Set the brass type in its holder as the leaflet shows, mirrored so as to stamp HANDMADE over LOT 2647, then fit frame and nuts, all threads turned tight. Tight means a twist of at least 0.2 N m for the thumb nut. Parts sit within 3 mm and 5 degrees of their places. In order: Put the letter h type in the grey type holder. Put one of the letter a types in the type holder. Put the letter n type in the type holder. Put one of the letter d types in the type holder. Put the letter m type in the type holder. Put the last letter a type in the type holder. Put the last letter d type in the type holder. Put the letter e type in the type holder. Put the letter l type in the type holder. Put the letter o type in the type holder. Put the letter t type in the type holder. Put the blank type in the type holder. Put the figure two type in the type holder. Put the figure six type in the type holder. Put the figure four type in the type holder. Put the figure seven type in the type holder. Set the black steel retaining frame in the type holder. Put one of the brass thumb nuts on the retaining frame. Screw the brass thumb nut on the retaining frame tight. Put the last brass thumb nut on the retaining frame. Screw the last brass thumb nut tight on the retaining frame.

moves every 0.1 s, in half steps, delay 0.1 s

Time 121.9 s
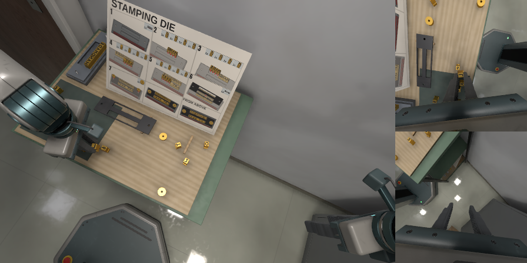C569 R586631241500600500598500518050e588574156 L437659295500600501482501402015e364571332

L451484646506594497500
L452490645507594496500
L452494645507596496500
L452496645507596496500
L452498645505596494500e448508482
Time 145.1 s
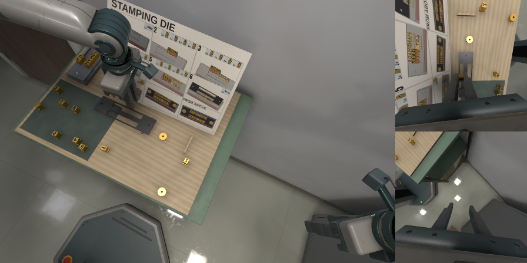C569 R586631241500600500598500518050e588574156 L459655332500600494486494401015e374566333

L358498614494402500500
L361498616496402499500e383508484
L370500625496402499500e403510483
L381504636497400500500e429510485
L394510642496402499500e456518492
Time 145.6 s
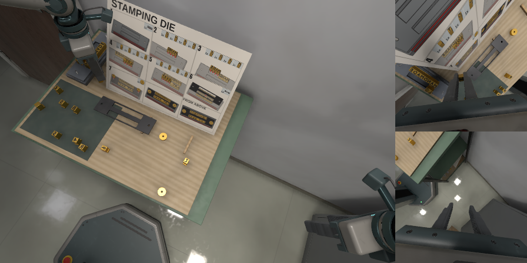C569 R585631241500600500598500518050e588574156 L432655356505600492551490415015e350568330

L407514640499408499500e476524497
L426518620500424497500e492520500
L445520591501442499500e503520503
L468516555501464499500
L484508526
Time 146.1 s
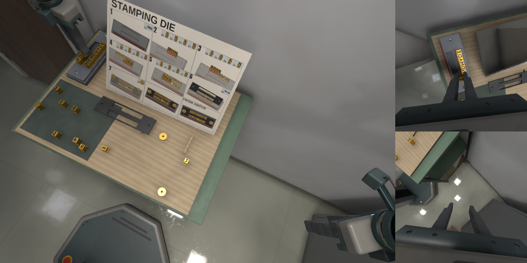C569 R585631241500600500598500518050e588574156 L417658378510599493587488452015e347571329

hold
hold
hold
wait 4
L501498496
hold
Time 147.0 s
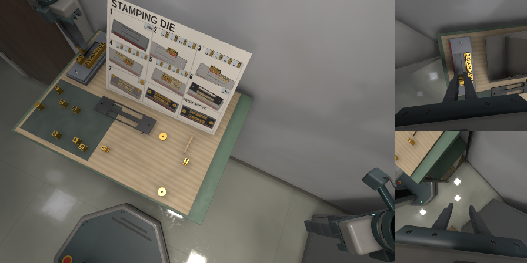C569 R585631241500600500598500518050e588575156 L415660382511599495590488459015e347572329

hold
hold
hold
L499508499
L500520497
L500528497
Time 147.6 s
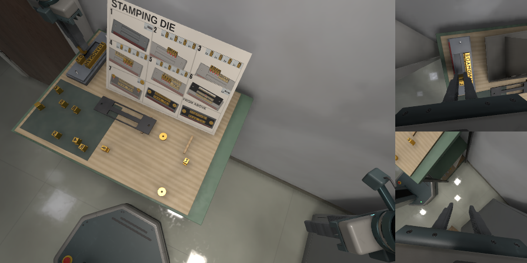C569 R585631241500600500598500518050e588575156 L416660382511599495590488459015e347572329

L499528499
L499524499
L499518499
L497510500
L496504499
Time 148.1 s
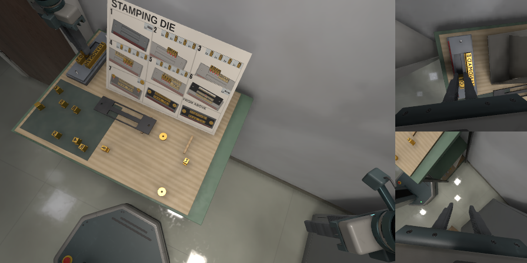C569 R585631241500600500598500518050e588575156 L416665382511599495590488459015e347575330

L494502500
L494502500501500501500
L496504499504500507500
L497506497506500514500
L501506496508500518500
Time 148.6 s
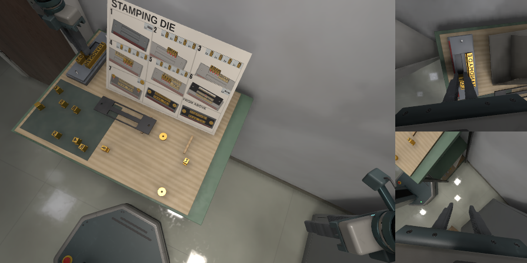C569 R585631241500600500598500518050e588575156 L415667382509599496591490459015e348575330

L501504496508500518500
L500502492
L498502490
hold
L497502494
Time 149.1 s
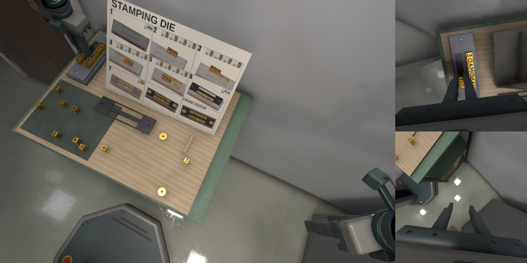C569 R585631241500600500598500518050e588575156 L415668381500600500591500459015e351573330

L498502496
hold
hold
L499498499
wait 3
L499498499500500500510
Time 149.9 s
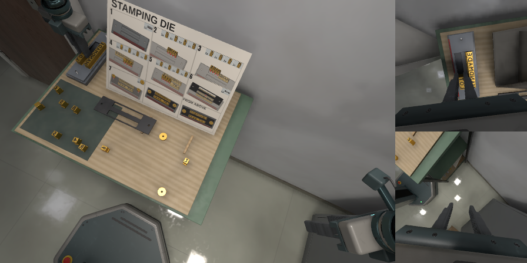C569 R585631241500600500598500518050e588575156 L415668381500600500591500459015e351574330

L500500497500500500506
hold
hold
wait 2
L499492499
L499476499
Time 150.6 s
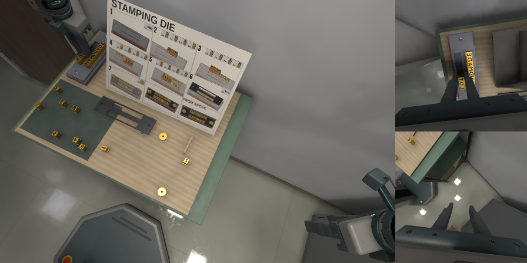C569 R585631241500600500598500518050e588575156 L416668381500600500591500459021e351574330

L494464492501496499505
L484460476503486500500
L470464453504468498500
L451470424507446498500e421470473
L433476396507428498500e395472460
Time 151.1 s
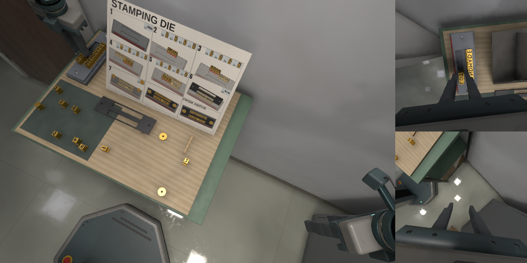C569 R586631241500600500598500518050e588575156 L413662377500600501595500468026e343569328

L421482377508414500500e387474451
L415488368508406500500
L413498364508402500500
L413506364509402503500
L415516366507404504500e422518454
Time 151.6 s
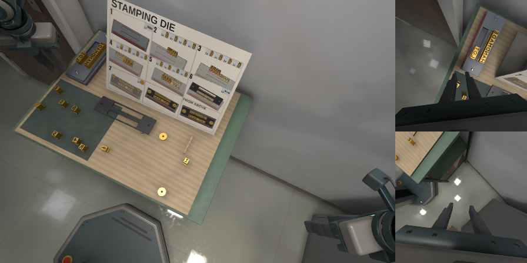C569 R585631241500600500598500518050e588575156 L399659356498600508598500520026e325566320

L424524377507412504500e439518462
L437530400504430504500e455522472
L454532427503450503500e471528481
L472522457500470503500
hold
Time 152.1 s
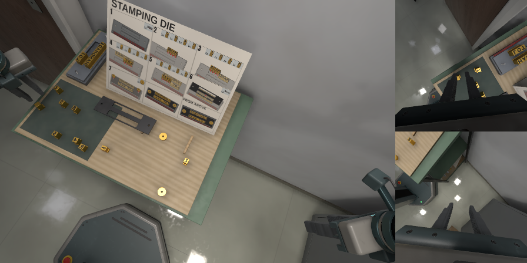C569 R585631241500600500598500518050e589575156 L385665332491599510572499570026e311572311

hold
hold
L498500496500500500500
hold
hold
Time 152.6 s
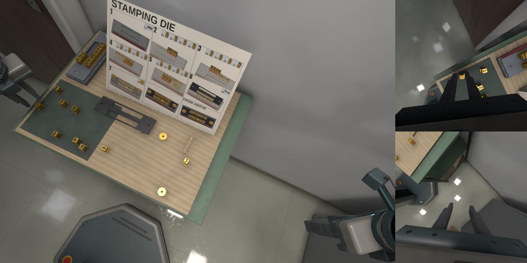C569 R585631241500600500598500518050e588575156 L384666331490599509568500573026e311572311

hold
hold
L500508500
L500518500
L500528500
L500530500
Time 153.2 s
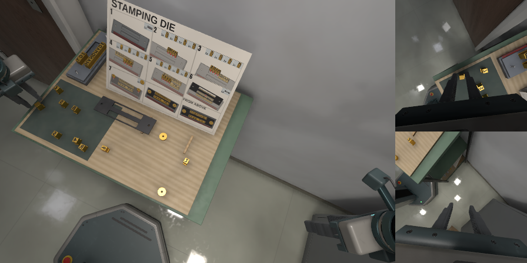C569 R585631241500600500598500518050e588575156 L384667331490599509569500573026e311573311

L499526501
L499518499
L499510499
L499504499500500500474
hold
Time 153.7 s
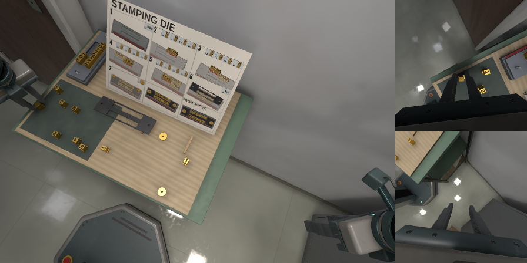C569 R585631241500600500598500518050e588575156 L384672331490599509569500573021e312574312

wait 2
L499498499
L499486499
L499474499
L499456499
L500446500
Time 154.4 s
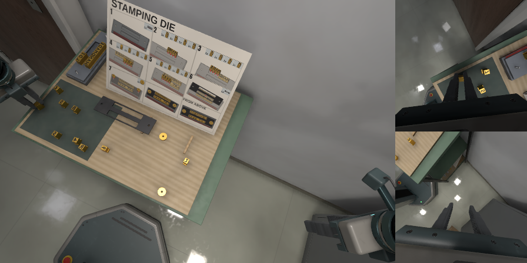C569 R585631241500600500598500518050e588575156 L384671331490599509569500573015e312574312

L509440517501510499500
L522442537501524499500e514472508
L543448574503548497500e529468519
L563454603504568496500e546472530
L576464626505584491500e556474533
